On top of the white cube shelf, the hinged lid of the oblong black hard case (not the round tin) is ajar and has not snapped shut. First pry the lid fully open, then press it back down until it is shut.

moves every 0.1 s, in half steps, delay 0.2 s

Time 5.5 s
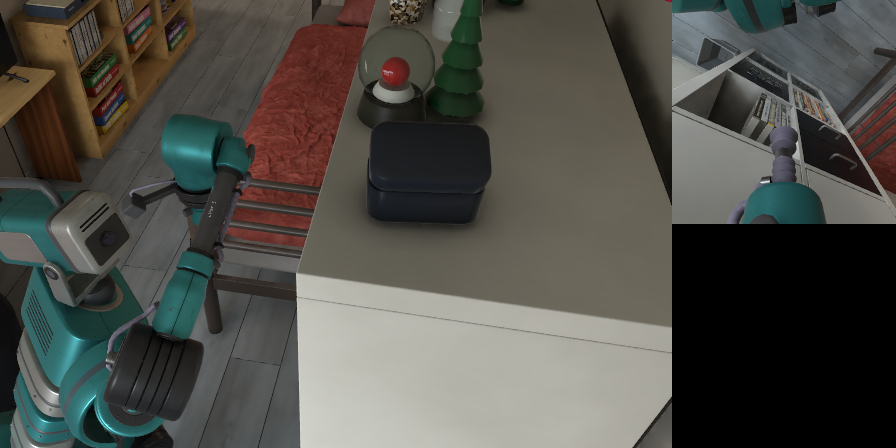C543 R458658408500600500442500582040e453647346

hold
R500496500
R498484498e508488500
R496468499e512474498
R498458498502500498500e506462499
R498448498e500458502
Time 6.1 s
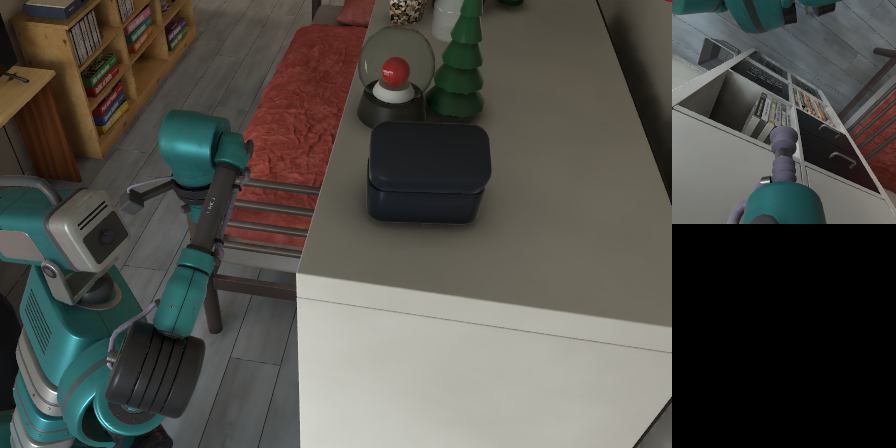C543 R457654408500600500442500582040e454644346

R497448496e498456502
R498452498e496456499
R498458498e495456497
R498460498e495456495
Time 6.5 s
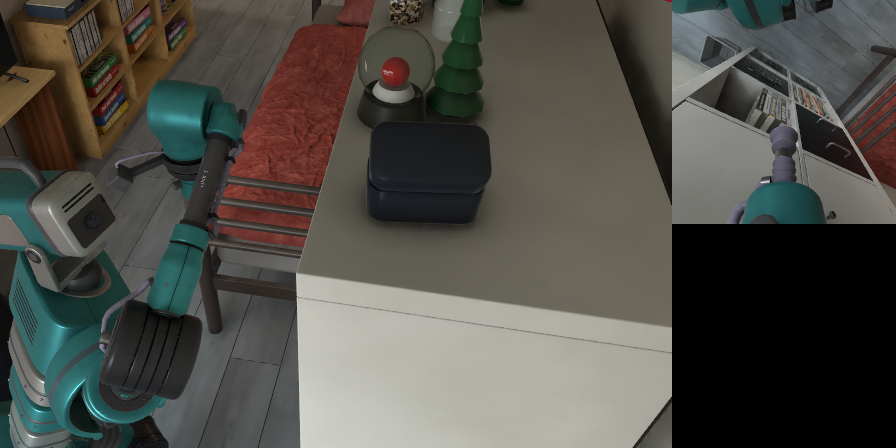C543 R456643407501600501442500582040e453634347

R500458498e493454495
R500458500502500498500e491452496
R500460500e491452496
R500462502500500500500e489452496
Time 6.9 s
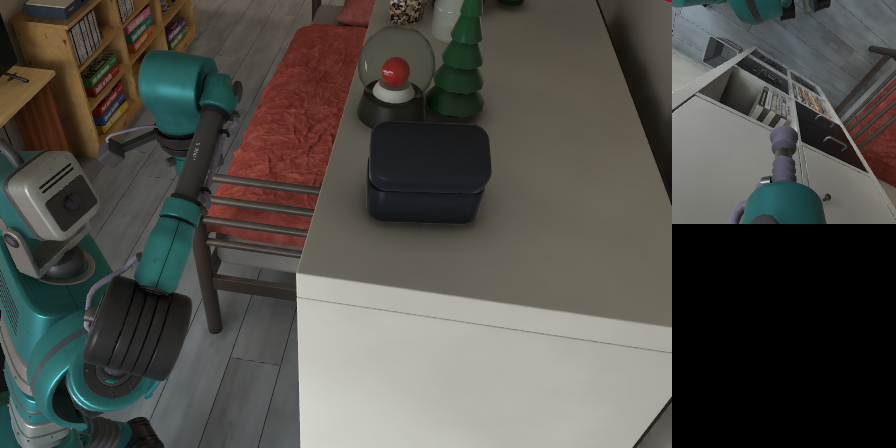C543 R456633407502600501442500582040e452624346

R505468503498500502500e489454498
R507482507498500502500e493460497
R510498508498500502500
R509504504
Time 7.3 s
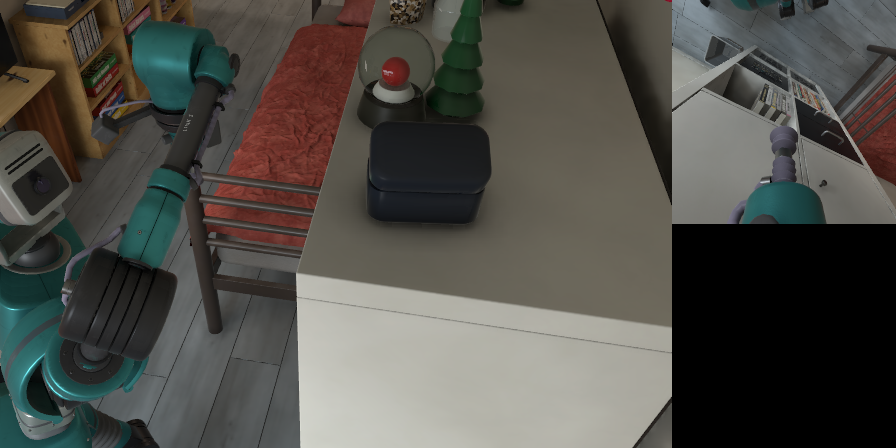C543 R456626407501600501442500582040e449614345

hold
hold
hold
R507488496509516492500
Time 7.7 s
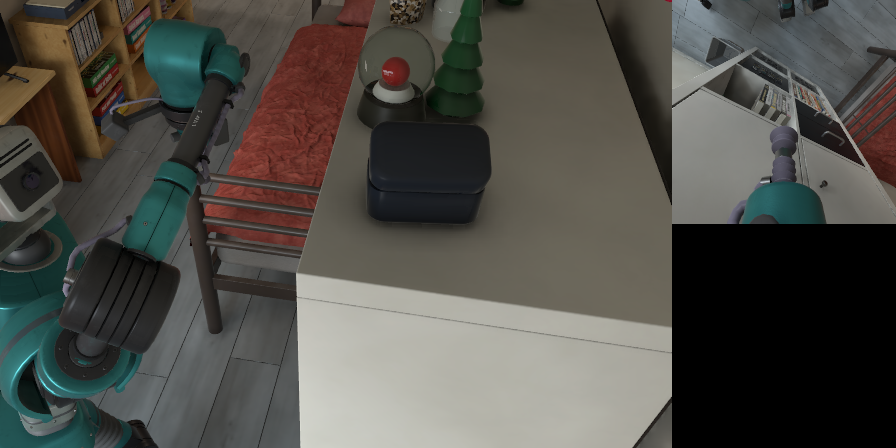C543 R458627408500600500442500582040e450614346

R521478494519534482500
R531468490529550474500
R538460488536562468500
R540458488539564470500
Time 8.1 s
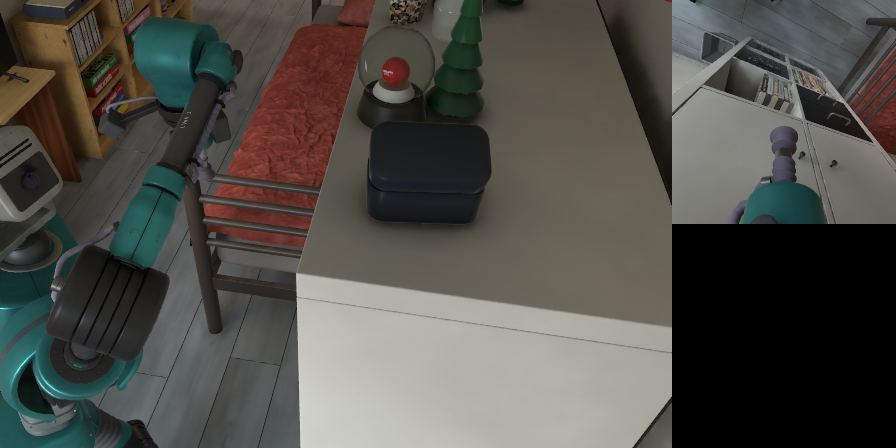C543 R462623407513598512463494593040e447614341

R540460488539564472500
R542462487541564471500e472502475
R542460487543564473500e488506480
R542460487546564474500e499506486
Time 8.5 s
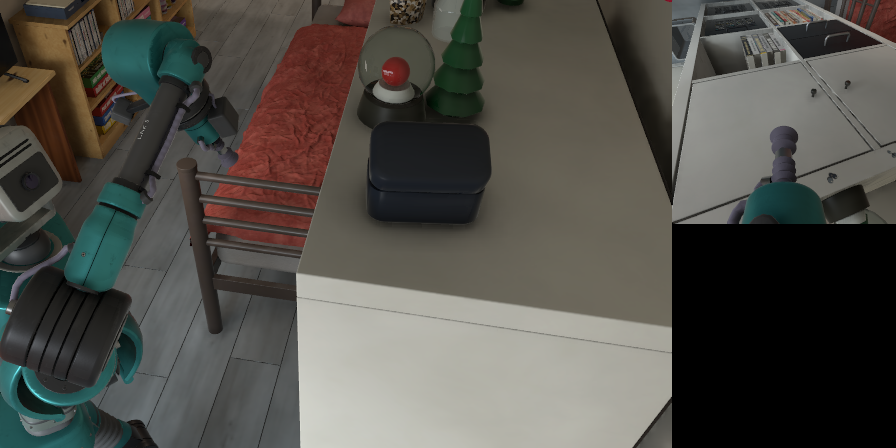C543 R471614404544586526507468595040e440614335

R543460489546564474500e500504492
R544462487548564474500e501502496
R546462487550564474500e500500500
R546462487552562473500e503498505
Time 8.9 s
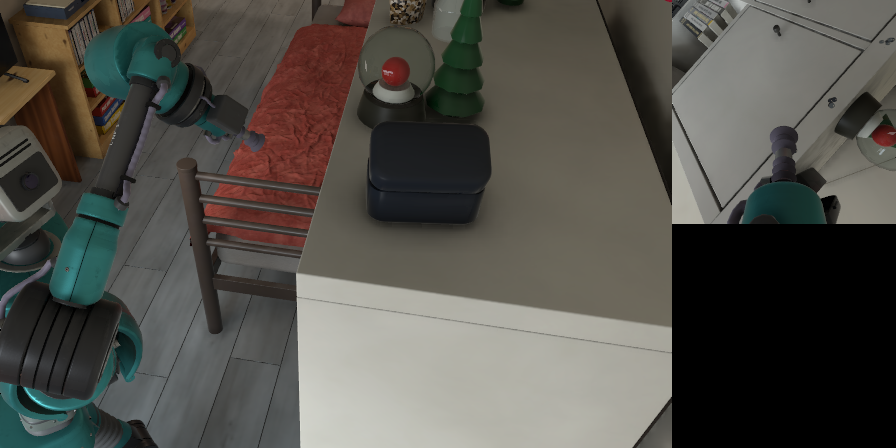C543 R481606402571566524538435565040e440615333

R548466486552558473500e511498512
R550470486551558471500e515498515
R552472485553558469500e515496522
R552476485552556465500e517496525
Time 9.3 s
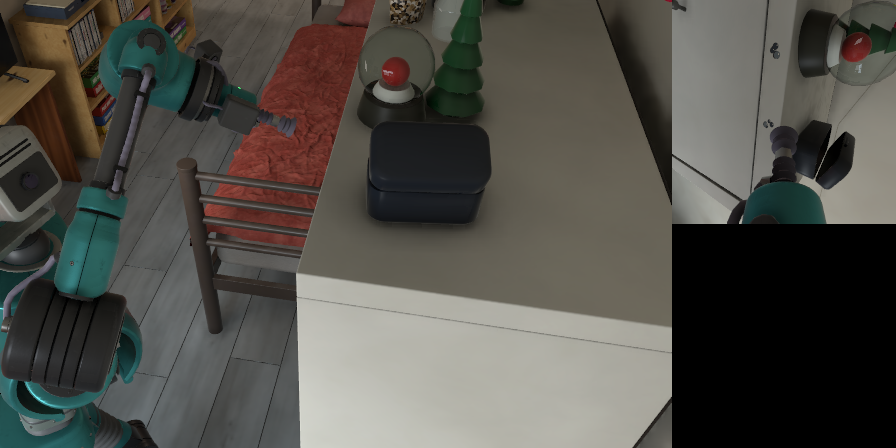C543 R492598399590542507541410515040e442614336

R552480485550554463500e516494529
R554484483549554461500e521494534
R554490483549554458500e526496540
R548496486541546459500e522496536
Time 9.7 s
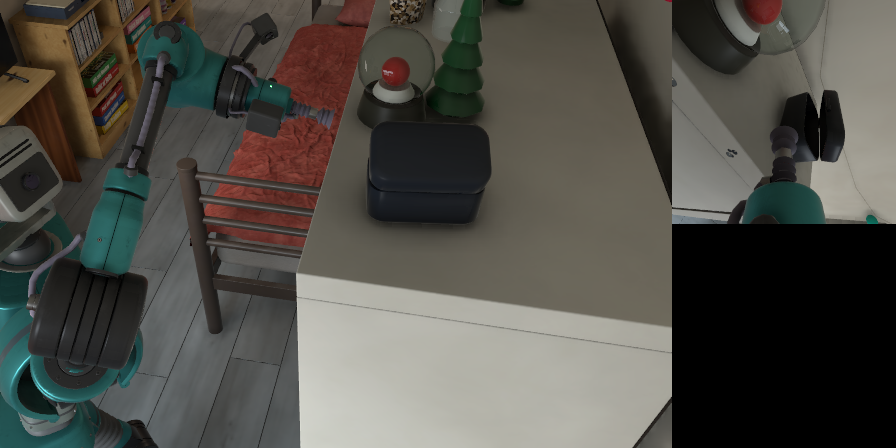C543 R504594395596519479511407466040e446613342

R538498488532536465500e523500532
R526500489523526471500e525506523
R519502492514518479500e522508516
R509502496508510488500
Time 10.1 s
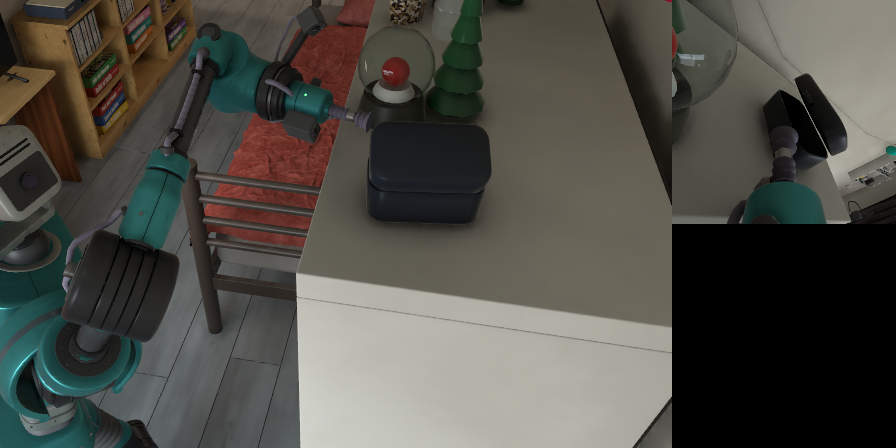C543 R513593392589503455475420445040e452613349

R502500500
hold
hold
R526496489498500502500
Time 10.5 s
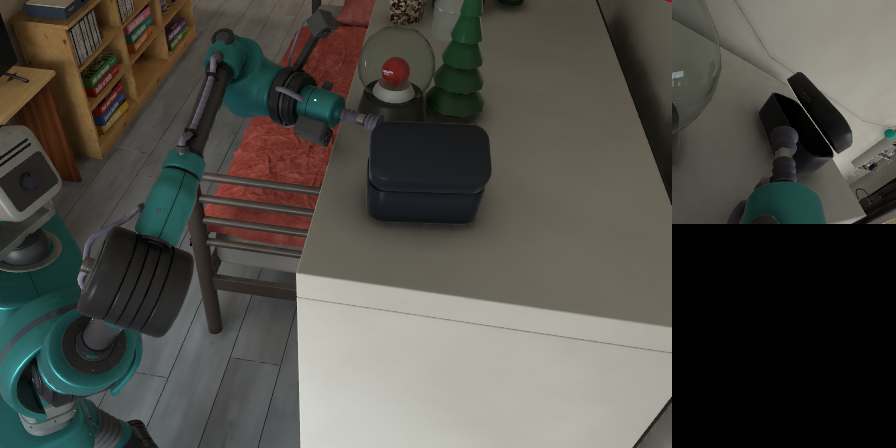C543 R515594392587500451468424444040e453614350

R550492476
R549494470
R533498473
R518498478
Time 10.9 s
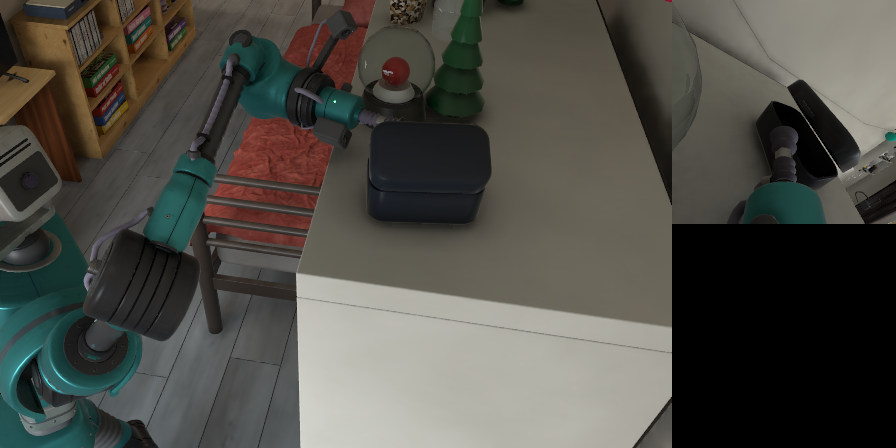C543 R523592388587500451469423444040e455615350

R511496483
R505484485
R502472487
R498470490
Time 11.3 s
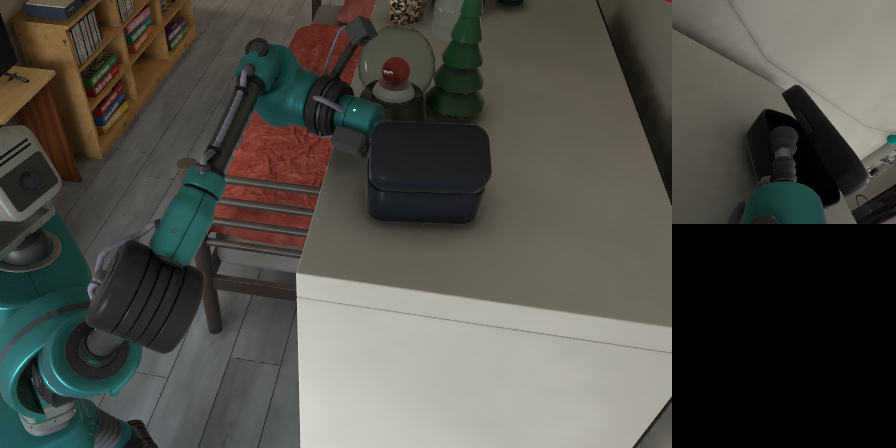C543 R526591383587500451469423444040e455616348

R500474488
R501476485
R499478484e501502496
R499482484
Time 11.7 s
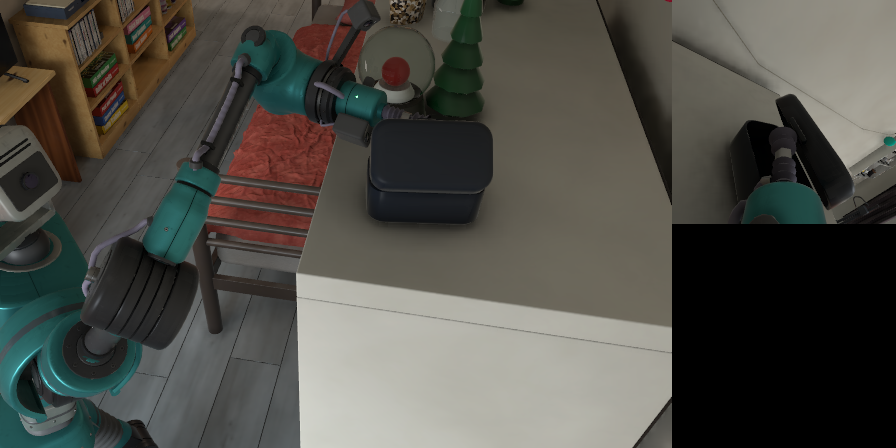C543 R526585381587500451469423444040e454615348

R501484484
R500484482
R498486482
R498488482
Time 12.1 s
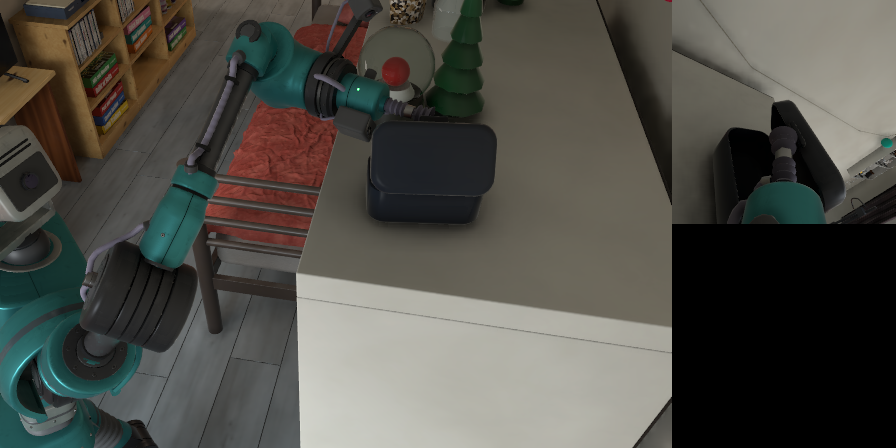C543 R526581377587500451469423444040e454615347

R500490482
R500492482
R500492482
R498492480
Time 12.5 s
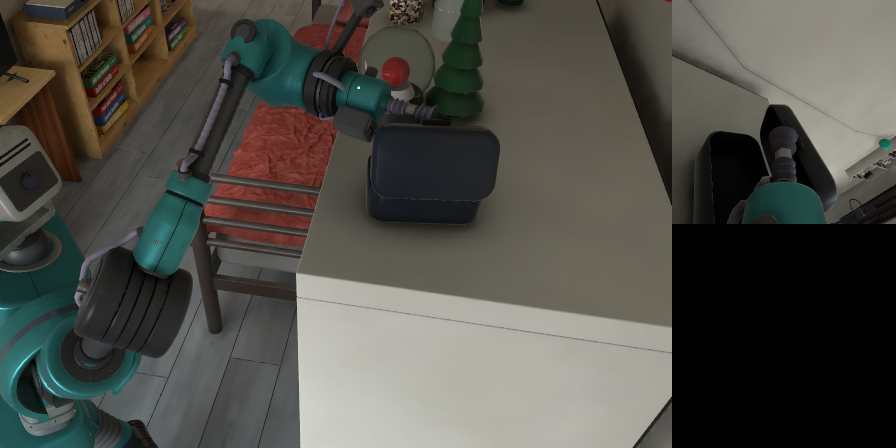C543 R525579373587500451469423444040e453616345

R498494480
R500496482
R500496482
R501498484
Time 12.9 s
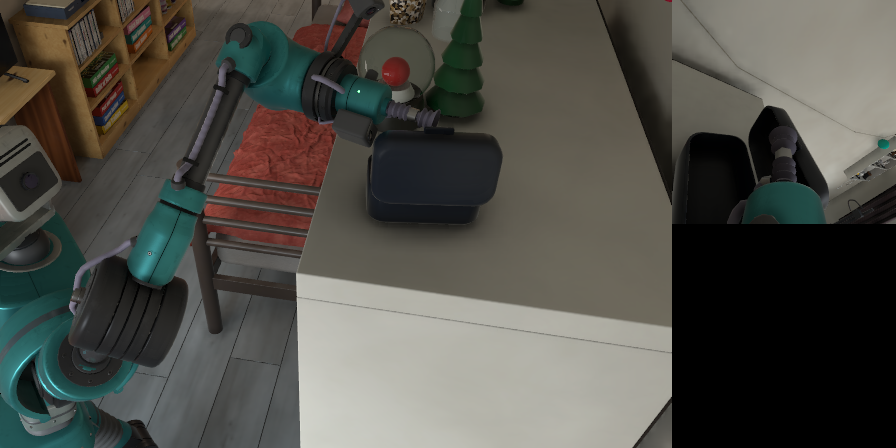C543 R525577369587500451469423444040e453616343

R499500484
R499500486
R500500488
R500500490
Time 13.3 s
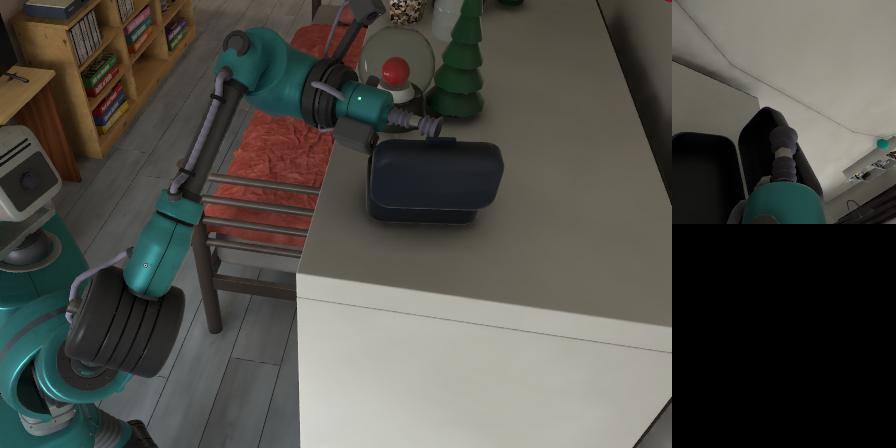C543 R525577365587500451469423444040e452617340

R501498494
R501494504495496507500
R498490513491492516500
R498484502486488521500
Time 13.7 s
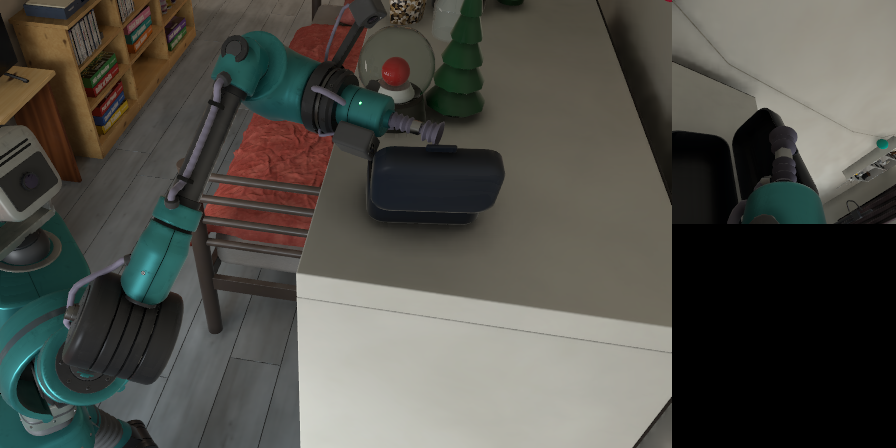C543 R525577364588502452471422445040e452617340

R498480490484486524500
R500488488491490514500
R499496496497496505500
hold
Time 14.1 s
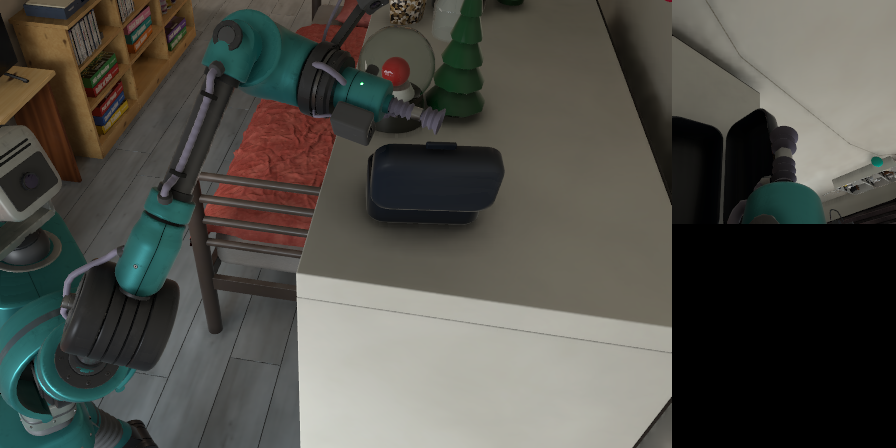C543 R525573363591510459488414451040e451616342

hold
R500500490494494509500
R498502482486488519500
R498508488484486522500
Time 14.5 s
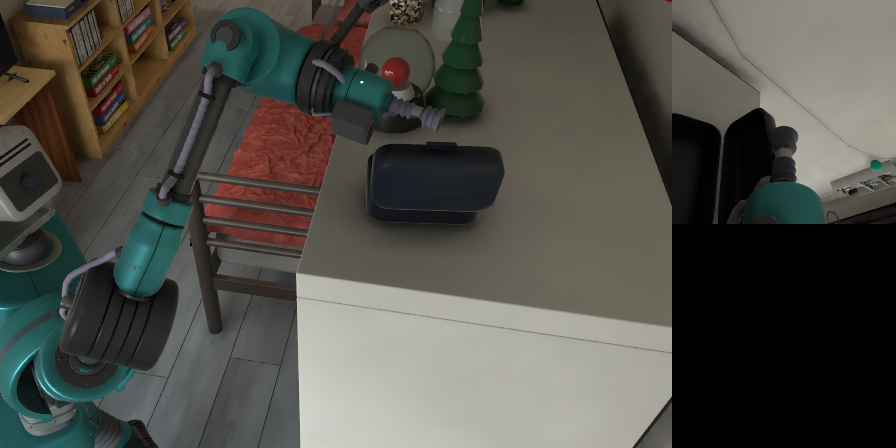C543 R525573363591513461492412453040e451616341

R500514500487488517500
R501514506494492509500
R501514506e509508494
R502508508
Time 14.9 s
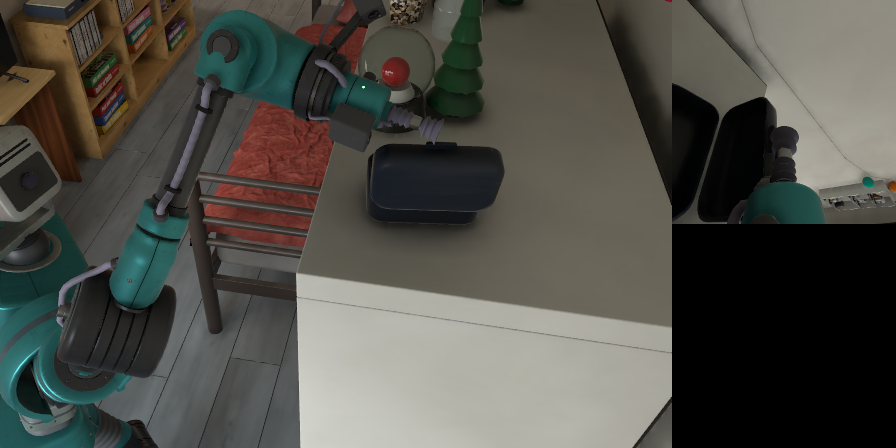C543 R525575362592520468507408461040e451616340

R505506513
R506504519
R504504522
R504502522
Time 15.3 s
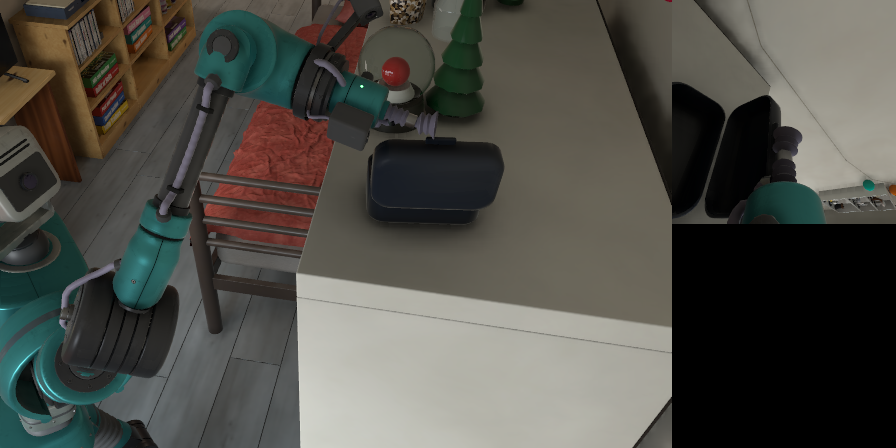C543 R524575364592520468507408461040e452616341

R504502522
R505502524
R502502522
R501494506501502504500
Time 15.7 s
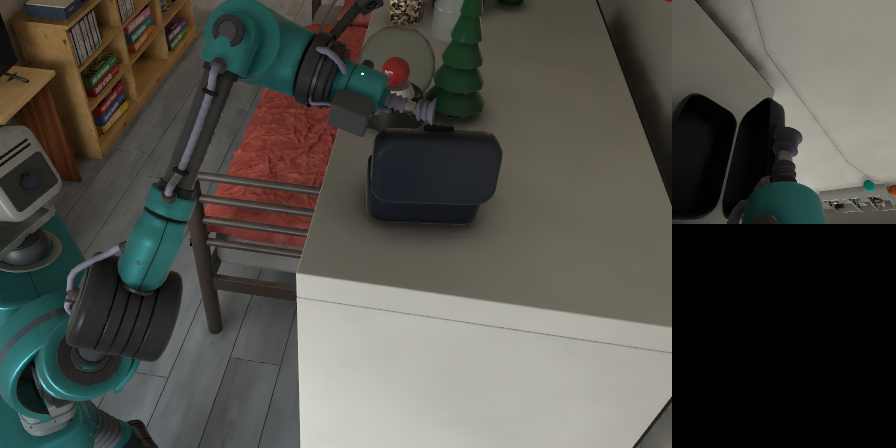C543 R525575369592521468507408461040e452615345

R499488486501502506500
R499490486503500504500
hold
hold
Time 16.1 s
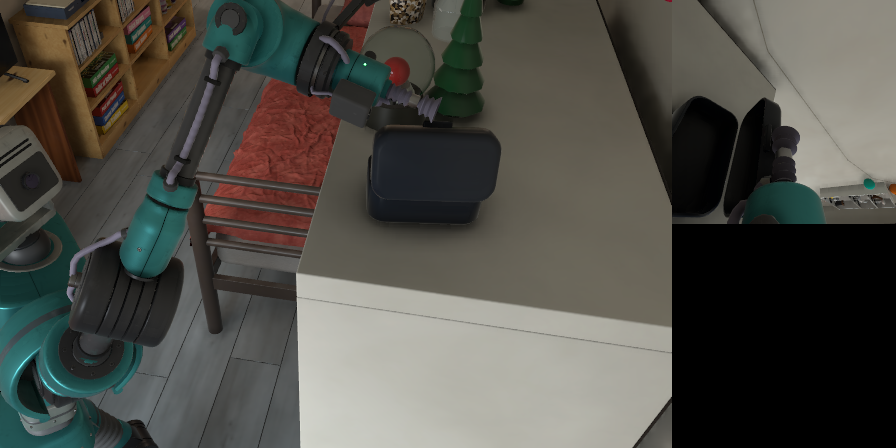C543 R525573368591524467510409460040e451614347

R500500502
R500500498
R498498482501498504500
R499502465502494510500
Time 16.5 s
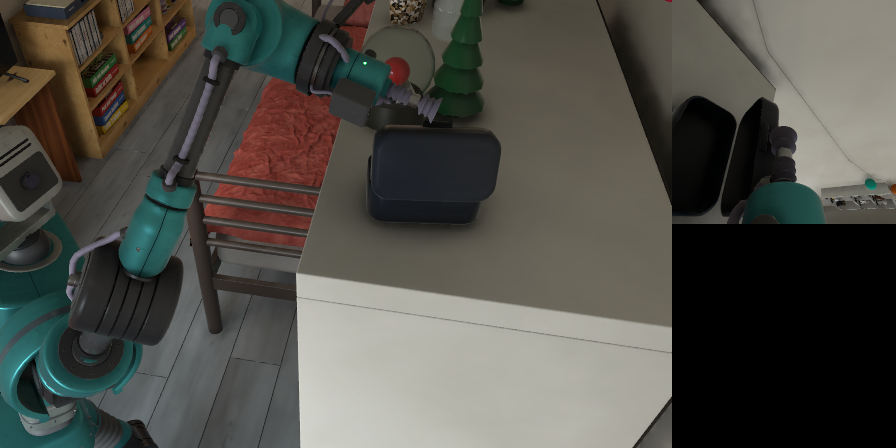C543 R525573368592524468510409460040e451614347

R496514462502494512500
R494524469502496510500
R494524491
R496518511
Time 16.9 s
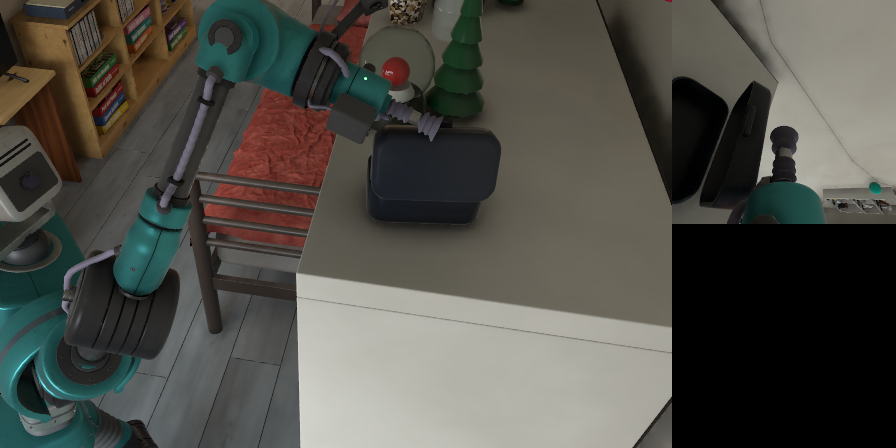C543 R524576361591531471518411459040e451616342

R498508523
R501500524502500502500
R501500526503500504500
R500502529501500504500
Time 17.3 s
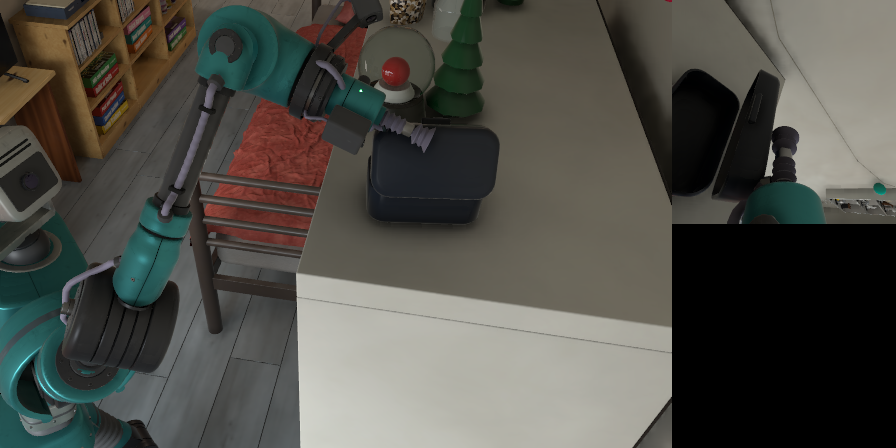C543 R523578364590532472519411458040e451616342

R500506531
R500508533500500502500
R502514532501500504500
R502518532501500504500e513504512
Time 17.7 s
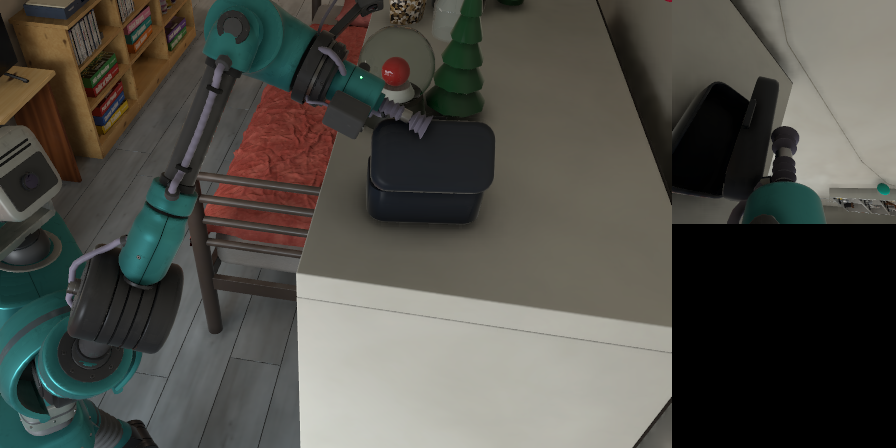C543 R523579371590534472521412458040e452614347

R500522531501500504500
R501524526
R500520520500500502500
R500518512
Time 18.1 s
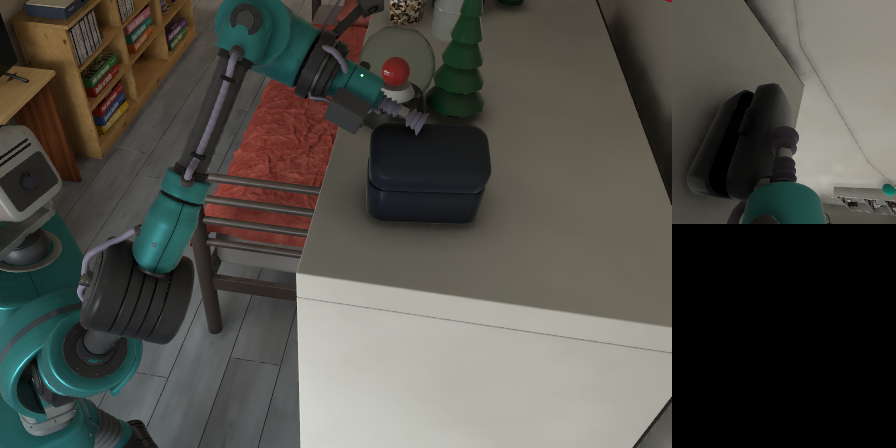C543 R524584378589537472523412457040e454615348

R501520506
R500520502
R502520500
R504520499
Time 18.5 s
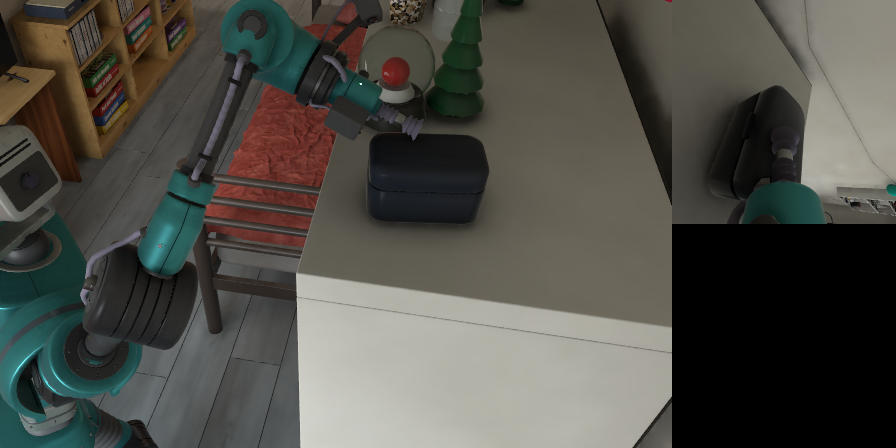C543 R523588380589537472523413457040e455616347

R504516501
hold
hold
R501498504
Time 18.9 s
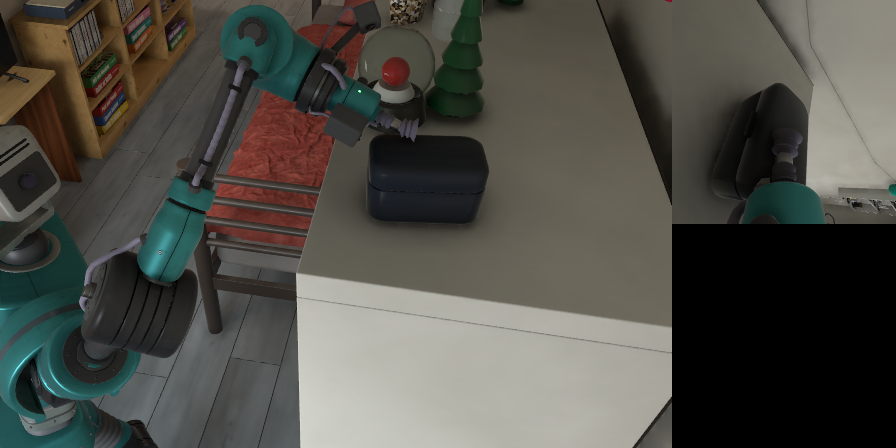C543 R523588379589536472522413457040e455616346

R493482506
R481466508500496500500
R465458507500490498500
R442464516500484498500
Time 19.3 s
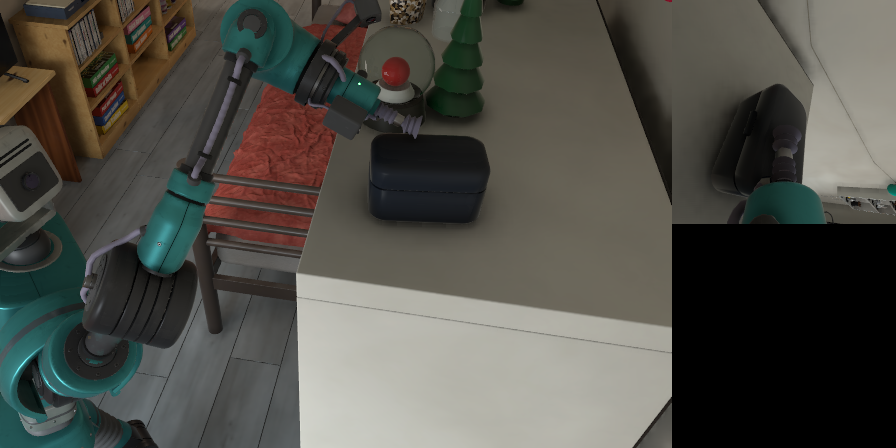C543 R522585381589538473524413457040e453615349

R425474523500480500500
R416484527500476500500e479496478
R418492527500476500500e483500477
R435498519500482502500e487500484
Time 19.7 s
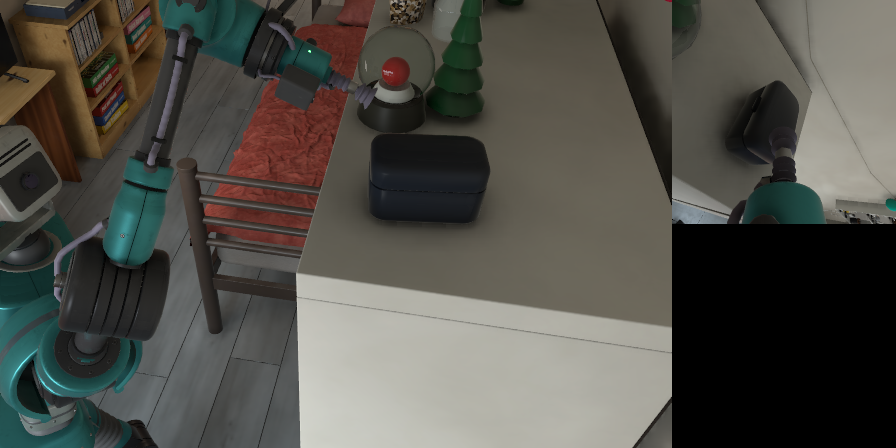C543 R506579385592537487529413461040e448612346

R454500515500488502500
R477500509
R495500503
R500502502
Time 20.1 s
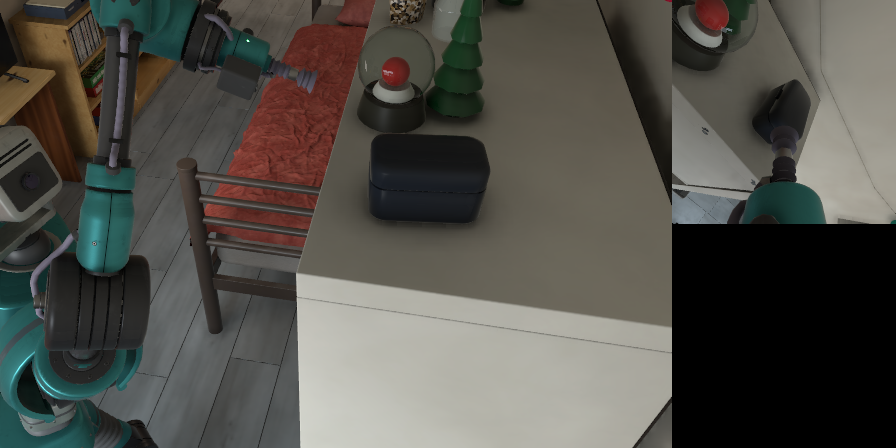C543 R495578388593537496534413464040e445612343

hold
hold
hold
hold
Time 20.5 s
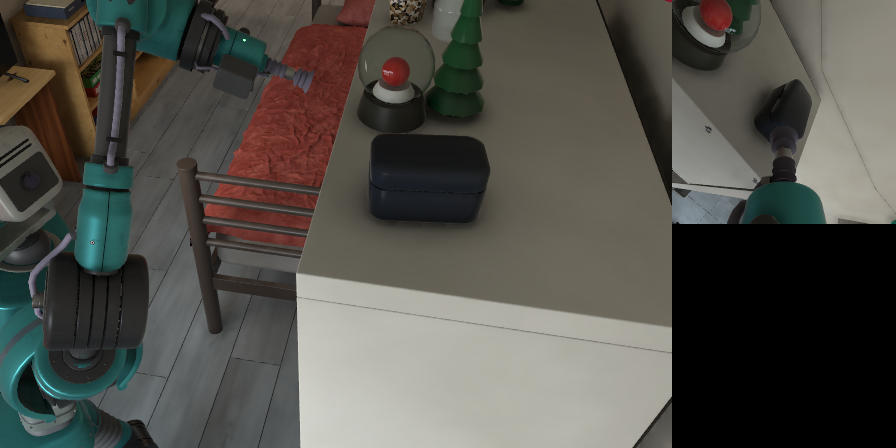C543 R495578389593538496534413464040e445612343

hold
hold
hold
hold
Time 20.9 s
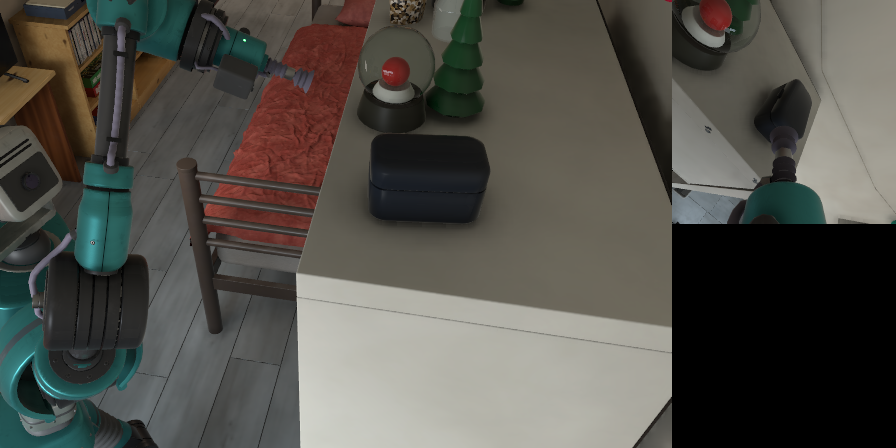C543 R495578389593538496534413464040e445612343

R500500500
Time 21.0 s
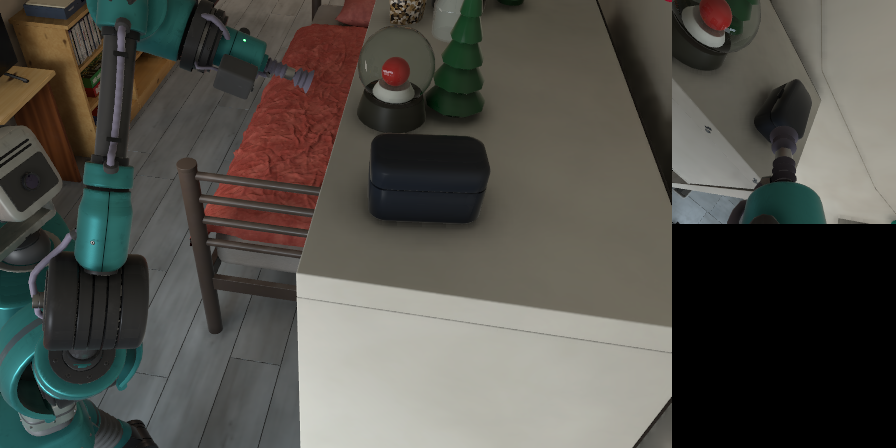C543 R495578389593538496534413464040e445612343

done
